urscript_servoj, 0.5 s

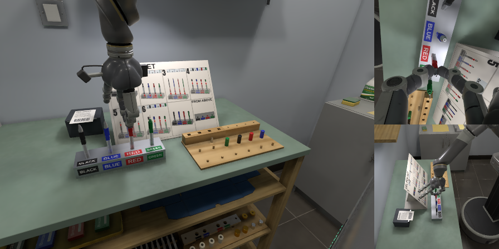R joints -3 43 -2 96 -10 43 -4, 666 20 147, 9 -1 -100, 99 -10 9, 3, tips 0 -16 175, 30 125 157, 0 11 177, -30 125 157. Torso joints 868. Camera 169 194 389, 69 -56 -46, -62 -79 3
servoj([-0.0575, 0.7471, -0.0276, 1.6702, -0.1770, 0.7423, -0.0614])
rq_move(249)
set_thumb([0.000, -0.016, 0.175])
set_index([0.030, 0.125, 0.157])
set_middle([0.000, 0.011, 0.177])
set_ring([-0.030, 0.125, 0.157])
set_torso([0.868])

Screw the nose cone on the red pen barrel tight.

servoj([-0.3275, 0.8085, -0.3569, 1.6172, 0.0268, 0.8573, 0.8373])
rq_move(255)
set_thumb([0.000, -0.004, 0.170])
set_middle([0.000, -0.007, 0.169])
